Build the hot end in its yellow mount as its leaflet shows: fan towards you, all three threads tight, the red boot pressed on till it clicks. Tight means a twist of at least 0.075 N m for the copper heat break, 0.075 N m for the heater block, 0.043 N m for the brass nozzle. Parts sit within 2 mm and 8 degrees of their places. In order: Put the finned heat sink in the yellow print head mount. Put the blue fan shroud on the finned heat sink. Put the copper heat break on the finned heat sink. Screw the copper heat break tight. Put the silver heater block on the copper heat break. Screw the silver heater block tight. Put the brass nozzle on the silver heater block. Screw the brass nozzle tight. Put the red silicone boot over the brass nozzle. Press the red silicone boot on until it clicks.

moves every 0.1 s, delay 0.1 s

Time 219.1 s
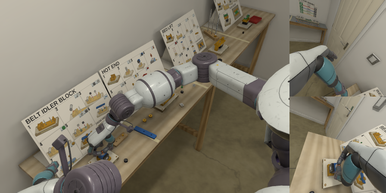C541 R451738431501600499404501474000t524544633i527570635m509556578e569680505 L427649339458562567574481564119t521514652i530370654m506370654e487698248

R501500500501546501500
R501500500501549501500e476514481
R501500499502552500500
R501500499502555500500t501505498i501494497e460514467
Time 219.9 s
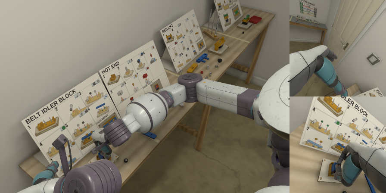C541 R452738431499600498455501590000t523543633i527571635m509556578e547690486 L427649338458562566574481564119t521514652i530370654m506370654e487698249

Rt500499500i500501500e494491498
Rt500496500i499504500
Rt500495500i499507500m500499505
Ri499505500m500498509
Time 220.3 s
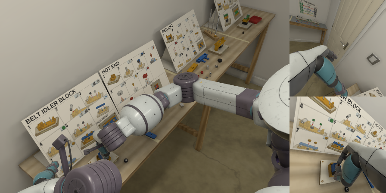C541 R452738431500600500460500592004t524540633i527574635m509556578e546688486 L427649339458562566574481564119t521514652i530370654m506370654e487698249

Rt501499501m500498509
R500499501500486500500m500500508
R499499501500464500500m500501505e526487527
R499499502500447500500m500501504
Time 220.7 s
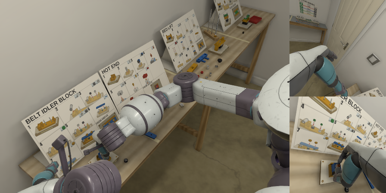C541 R451738431500600500449500586007t524538633i526578635m509554590e549686490 L427649338458562567574481564119t521514652i530370654m506370654e487698248

R500499502499440500500e544482539
R500501501498442501500
R499499501498448501500e535484527
R499500500498453501500e524479520
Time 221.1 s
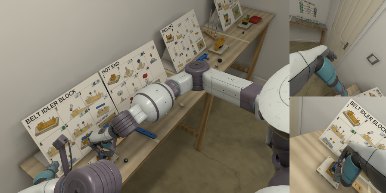C541 R451738431501600501403501524008t525538633i526578635m509554593e564679502 L427649339458562567574481564119t521514652i530370654m506370654e487698248

R499499500498457501500
R499500500497461500500
R498499500497463500500
R498499500498464500500
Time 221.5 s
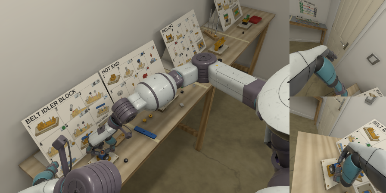C541 R451738431501600501406501467008t525538633i526578635m509554593e568673506 L427649338458562567574481564119t521514652i530370654m506370654e487698248

R499500500498465500500e495499497
R499499499498465500500
R499500499499464500500e485504490
R499501499499462500500
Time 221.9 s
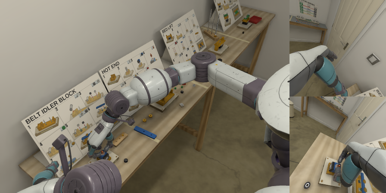C541 R450737431500600500432500426008t525538633i526578635m509554593e564674504 L427649339458562566574481564119t521514652i530370654m506370654e487698248

R499500499499461499500e474506482
R500500499500458499500
R499499498500451499500
R500500497500445499500e452501461
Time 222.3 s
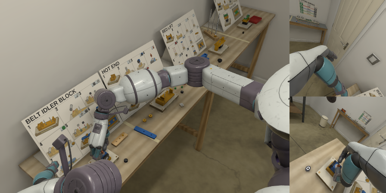C541 R450738431499600500482500402008t525538633i526578635m509554593e553677495 L427649339458562566574481564119t521514652i530370654m506370654e487698248

R500500497500441498500
R500500498501440499500t499502500i500497500e449490452
R501500498502440499500t500505500i501495500
R501500498502447499500i501495500e463487459
